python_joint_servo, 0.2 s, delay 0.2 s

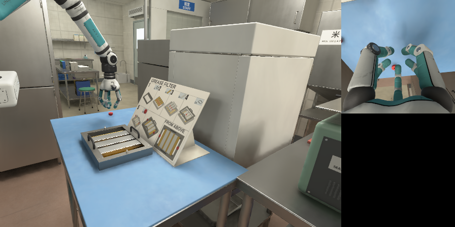R joints -19 38 105 0 37 -100, 554 168 98, -1 0 -100, -48 88 0, 39, tips 0 -28 146, 25 -9 146, 16 22 146, -16 22 146, -26 -8 146. Torso joints 782. Base. Camera 221 -859 408, 56 77 -32, 82 -58 4
arm.servo_j([-0.326, 0.670, 1.830, 0.001, 0.652, -1.746])
arm.gripper.move(0.039)
arm.move_thumb(0.000, -0.028, 0.146)
arm.move_index(0.025, -0.009, 0.146)
arm.move_middle(0.016, 0.022, 0.146)
arm.move_ring(-0.016, 0.022, 0.146)
arm.move_little(-0.026, -0.008, 0.146)
torso.move(0.782)
base.move(0.000, 0.000, 0.000)

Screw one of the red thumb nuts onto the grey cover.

arm.servo_j([-0.427, 0.794, 1.672, 0.004, 0.682, -2.381])
arm.gripper.move(0.040)
arm.move_index(0.027, -0.009, 0.147)
arm.move_ring(-0.017, 0.023, 0.146)
arm.move_little(-0.026, -0.008, 0.147)
